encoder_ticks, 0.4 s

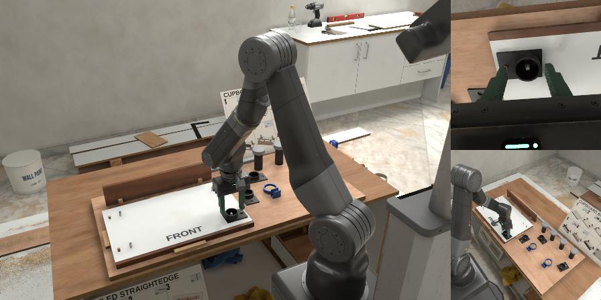R joints -25 37 105 0 38 25, 451 112 892, 0 0 -100, 0 100 0, 56. Torso joints 479. Base. Camera -508 520 1671, 81 -33 -48, -39 -92 -3
1763,2473,3245,2050,2475,2329,56,479,0,0,2048

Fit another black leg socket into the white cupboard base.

1888,2450,3214,2050,2530,2127,56,479,0,0,2048
